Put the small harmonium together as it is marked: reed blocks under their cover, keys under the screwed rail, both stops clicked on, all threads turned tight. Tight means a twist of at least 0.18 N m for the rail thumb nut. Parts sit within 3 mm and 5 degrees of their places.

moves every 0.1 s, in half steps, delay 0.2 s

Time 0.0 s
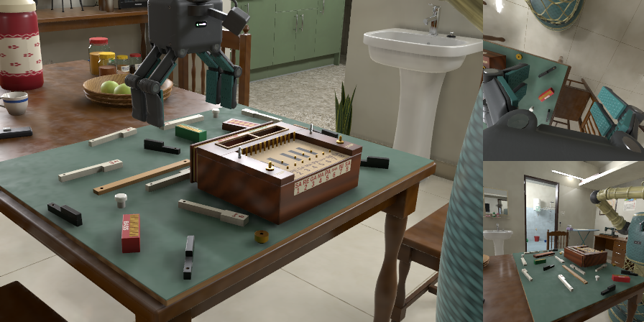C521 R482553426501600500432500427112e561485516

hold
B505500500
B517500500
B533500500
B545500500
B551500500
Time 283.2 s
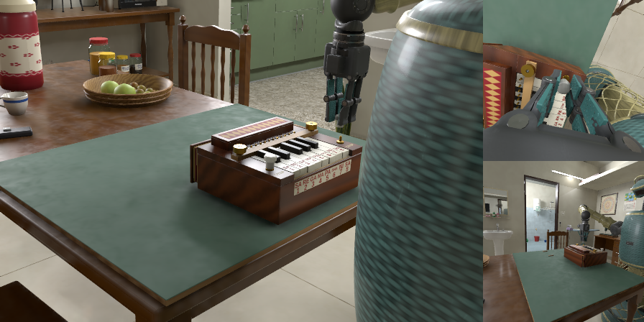C521 R554585536500600500573500432020e669498558

hold
hold
hold
R499500497
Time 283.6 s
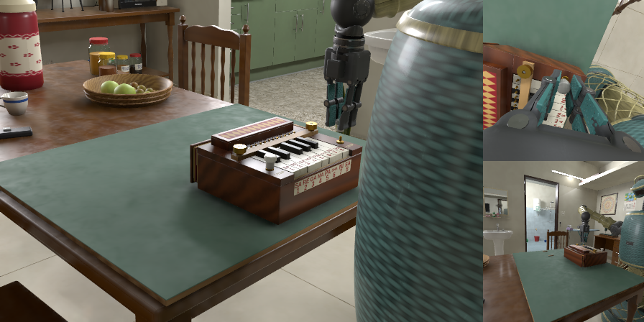C521 R554586536500600500573500431020e668500559

R500504496
R500506496
R500504496
R500504496500502500500
R501504498
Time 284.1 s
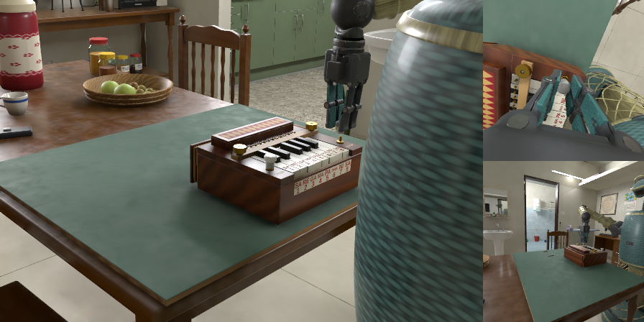C521 R554587535500600500573499431020e668500559

R500504500
R500504500
R498506499
R499508497
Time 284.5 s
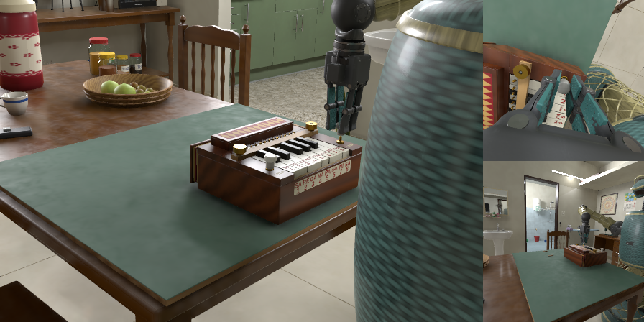C521 R554588535500600500572499431020e668500560

R501508498
R500508500
R500510500
R498508499
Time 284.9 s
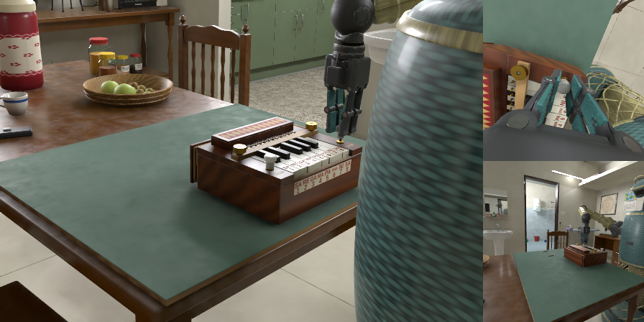C521 R555590535500600500572500431020e667500560

R498506499
hold
hold
hold
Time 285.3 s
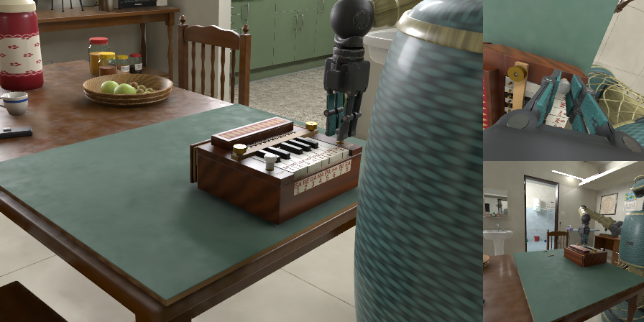C521 R554591535501600500572499431020e667500560

R500504500500500500490
R500510500
R500514500
R500518500
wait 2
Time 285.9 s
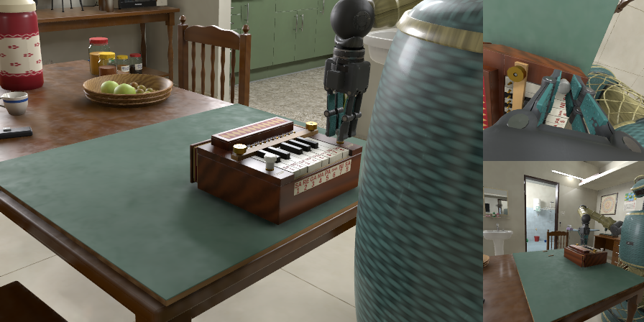C521 R555592535500600500572500431020e667500560

R499512502
R499506502
R499502502
R497498501
R497496501
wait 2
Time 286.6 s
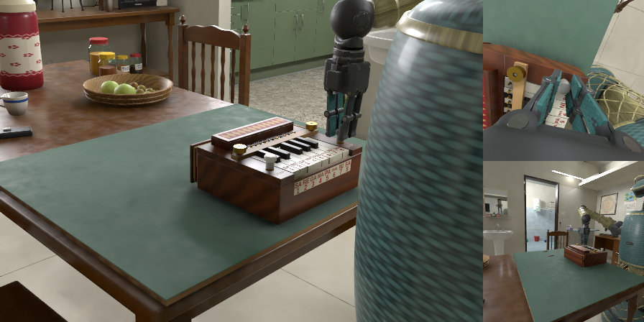C521 R555592535501600500572499431019e667500560

R498500499
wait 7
R498500499500500500511
hold
hold
hold
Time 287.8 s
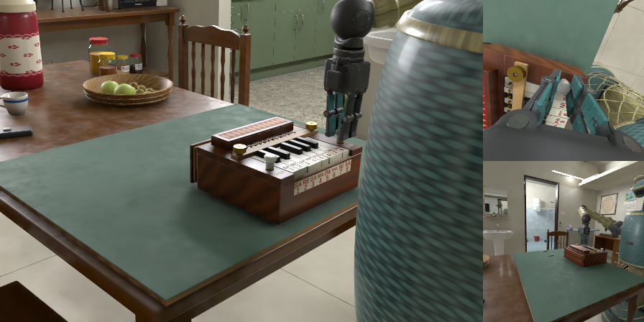C521 R554592535501600500572500431029e667500560

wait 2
R500484500
R500466500
R498442499e512492489
R491422496500500500540e509502497
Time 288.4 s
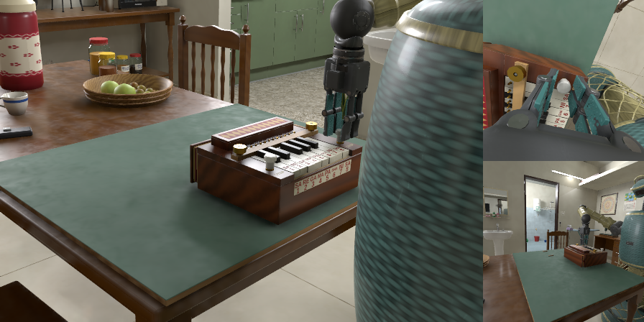C521 R554591535501600500572499431031e667500560

R466410490500500500540e479472496
R440410483500500500540e443432489
R424426477501500498540e422416488
R424444475501500498526
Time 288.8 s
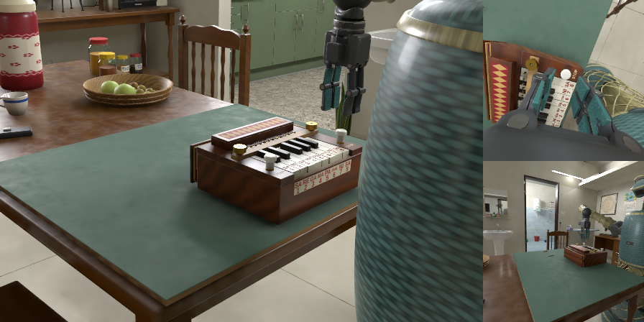C521 R552575534500600500572500431051e667497558

R443464482
R468478491
R486490496
R495496497499500502500
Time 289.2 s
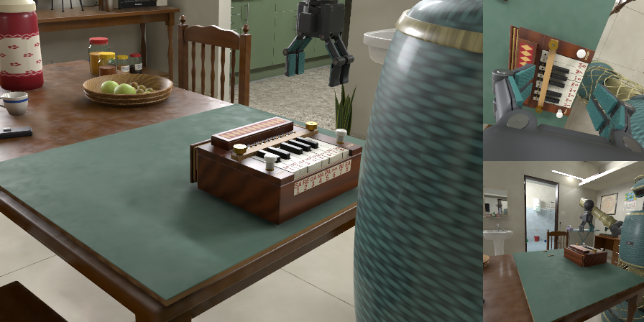C521 R537562530501600501572500431100e652481556

R498500499
hold
hold
hold
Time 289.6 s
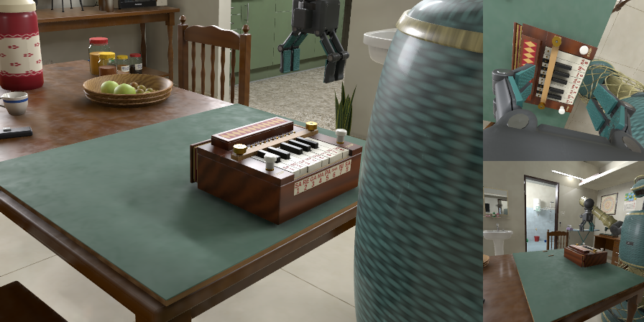C521 R535561529501600500572500431100e650480555

hold
hold
hold
hold
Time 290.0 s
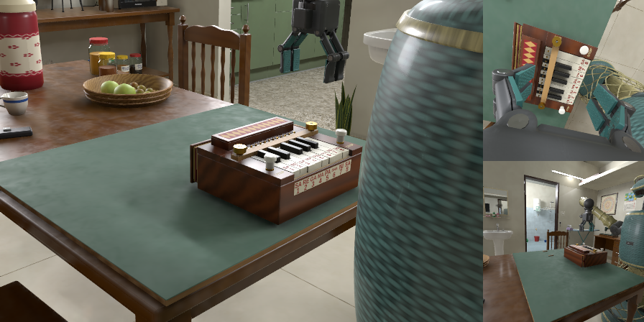C521 R535561529501600500572500431100e650480555

hold
hold
hold
hold
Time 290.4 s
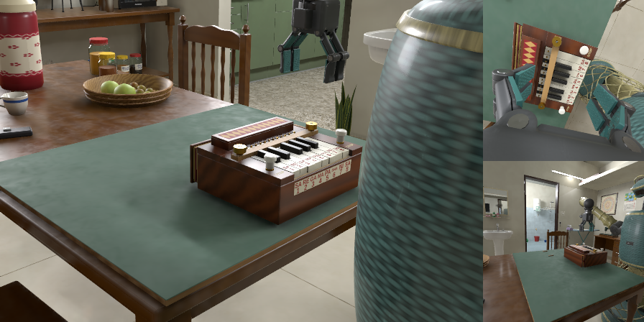C521 R535561529501600500572500431100e650480555

done
